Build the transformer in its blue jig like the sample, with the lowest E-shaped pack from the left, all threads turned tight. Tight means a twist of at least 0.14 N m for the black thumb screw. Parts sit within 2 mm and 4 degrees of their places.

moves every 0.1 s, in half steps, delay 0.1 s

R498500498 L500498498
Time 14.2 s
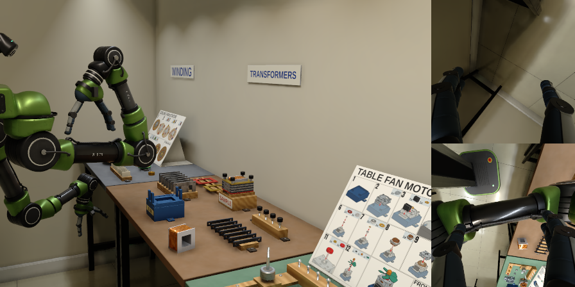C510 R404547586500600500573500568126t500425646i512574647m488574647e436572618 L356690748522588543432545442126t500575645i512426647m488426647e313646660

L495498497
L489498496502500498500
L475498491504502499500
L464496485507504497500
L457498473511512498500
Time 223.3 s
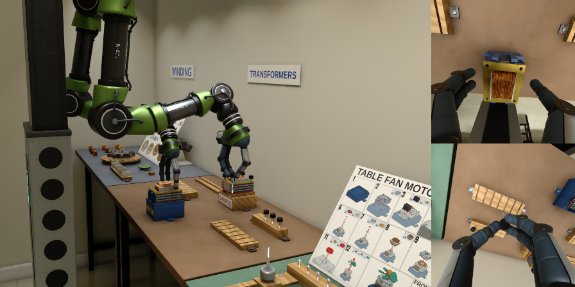C510 R519578568496600503420495559007t500488645i512512646m488512646e431534537 L465599616500600500543500410093t500556646i512445647m488445647e373532647

L498534499
L498530499
L498528499
L498526499
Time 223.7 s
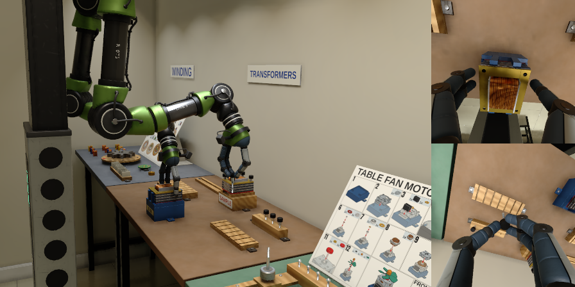C510 R519578568496600503420495559007t500488645i512512646m488512646e431534537 L465606616500600500543500410093t500556646i512445647m488445647e374532647

L498524499
L500516500
L498510499t500497500i500503500m500503500
Lt500489500i500511500m500511500
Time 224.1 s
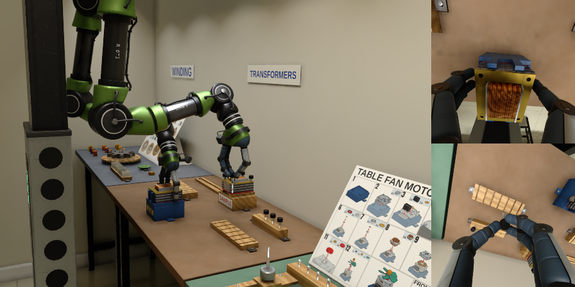C510 R519578568496600503420495559007t500488645i512512646m488512646e431534537 L465609616500600500543500410093t500556646i512445647m488445647e375533647

Li500511500m500511500
Lt500495500i500504500m500504500
Lt500498500i500501500
Lt500493500i500504500m500504500
Lt500488499i500508500m500508500
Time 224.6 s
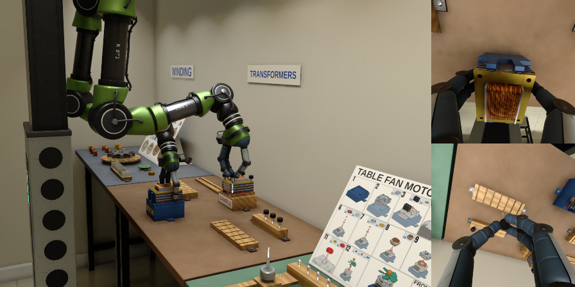C510 R519578568496600503420495559007t500488645i512512646m488512646e431534537 L465609615500600500543500410075t500547646i512454647m488454647e375533647

Lt500488499i500509500m500509500
Lt500486499i500512499m500511499
Lt500486499m500512499
hold
Lm500511499
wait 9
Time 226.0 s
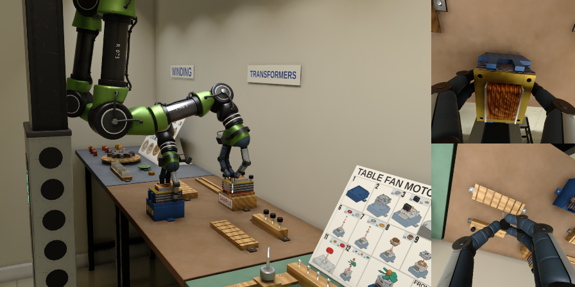C510 R519578568496600503420495559007t500488645i512512646m488512646e431534537 L465609616500600500543500410074t500546646i512455647m488455647e375533647

hold
hold
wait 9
Rt500510497i500489495m500490496
hold
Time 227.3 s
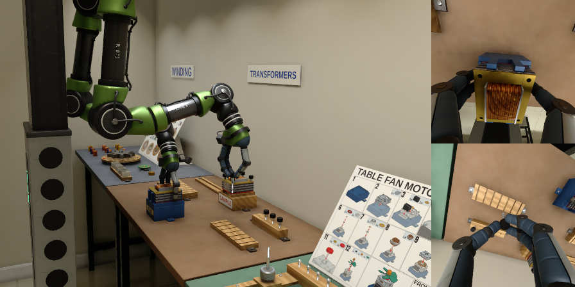C510 R519578568496600503420495559007t500488645i512512646m488512646e431534537 L465609616500600500543500410074t500546646i512455647m488455647e375533647

hold
hold
hold
hold
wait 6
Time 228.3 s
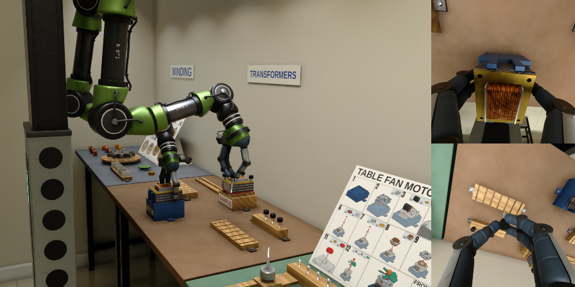C510 R519578568496600503420495559007t500487646i512511646m488511646e431534537 L465609616500600500543500410074t500546645i512455647m488455647e375533647

hold
hold
Rt500511495i500491496m500491496
hold
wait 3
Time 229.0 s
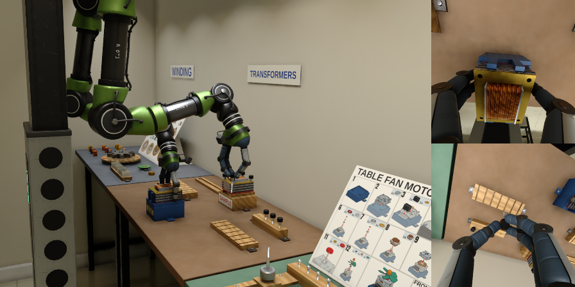C510 R519578568496600503420495559007t500487645i512511646m488511646e431534537 L465609616500600500543500410075t500546646i512455647m488454647e375533647

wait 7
Lt500489500i500509500m500508500
L500500500t500496500i500503500m500503500
Lt500501500i500499500m500499500
Lt500502500i500498500m500498500
L498498499t500503500i500497500m500497500
L498494499t500504500i500496500m500496500
L497490501t500506500i500495500m500495500
L497490501t500504500
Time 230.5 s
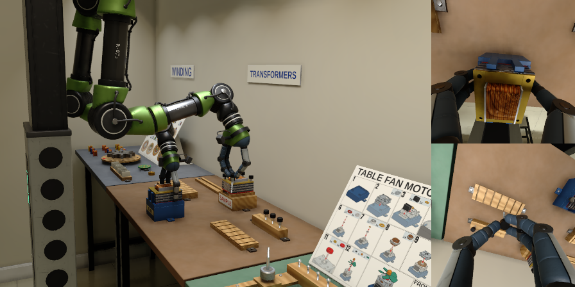C510 R519578568496600503420495559007t500487645i512511646m488511646e431534537 L465609616500600500543500410082t500550646i512451647m488451647e375533647

L497492501t500495500i500504500m500505500
Lt500499500i500501500m500501500
Lt500495500i500504500m500504500
L498498499i500503500m500503500
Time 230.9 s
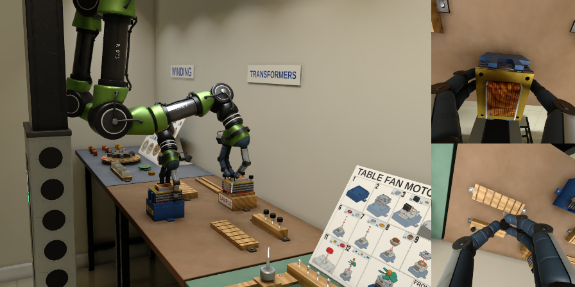C510 R519578568496600503420495559007t500487645i512511646m488511646e431534537 L465608616500600500543500410083t500551646i512450647m488451647e374533647

Lt500495500i500505500m500505500
Lt500500499i500505500m500505500
Lt500496500i500502500m500502500
Lt500491500i500505500m500505500
Lt500485500i500509500m500509500
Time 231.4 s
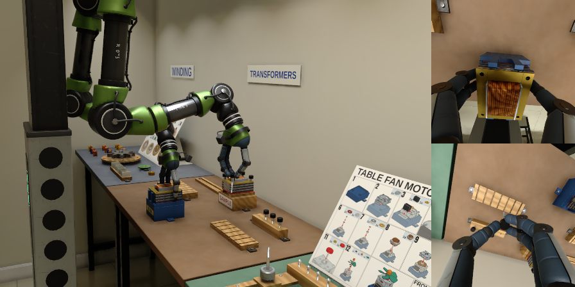C510 R519578568496600503420495559007t500487645i512511646m488511646e431534537 L465607616500600500543500410077t500548645i512454647m488454647e374533647

Lt500486499m500510500
Lt500485498i500511499m500512499
hold
Lt500486499i500512499
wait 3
Li500511499
hold
hold
Li500511500
hold
hold
Rt500512495i500491497m500491497
hold
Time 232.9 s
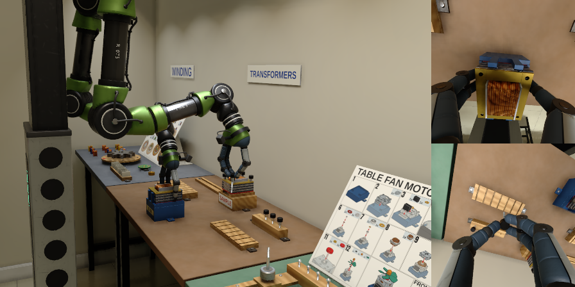C510 R519578568496600503420495559007t500487645i512512646m488511646e431534537 L465608616500600500543500410074t500546645i512454647m488454647e374533647

hold
hold
hold
hold
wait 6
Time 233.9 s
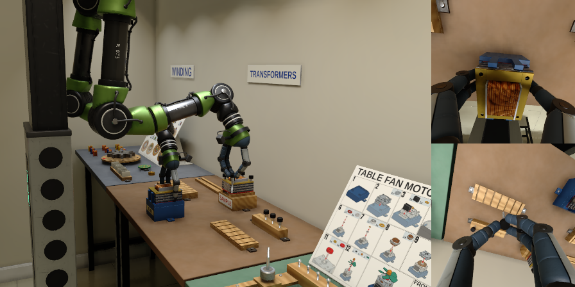C510 R519578568496600503420495559007t500488645i512512646m488512646e431534537 L465608616500600500543500410074t500546645i512454647m488454647e375533647

hold
hold
hold
hold
hold
hold
hold
hold
Li500511499
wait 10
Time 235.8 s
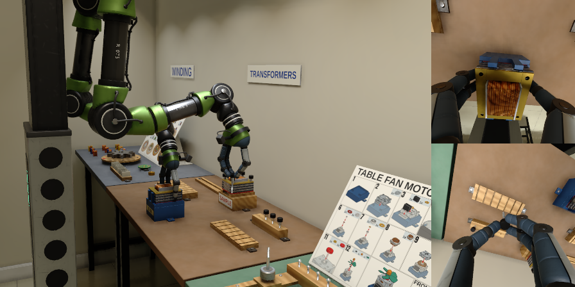C510 R519578568496600503420495559007t500488645i512512646m488512646e431534537 L465608616500600500543500410074t500546645i512454647m488454647e374533647

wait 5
Lt500489500i500508500m500509500
Lt500496500i500503500m500503500
L498496499t500501500i500499500m500499500
Lt500502500i500498500m500498500
L498494499t500503500i500497500m500497500
L498490499t500504500i500496500m500496500
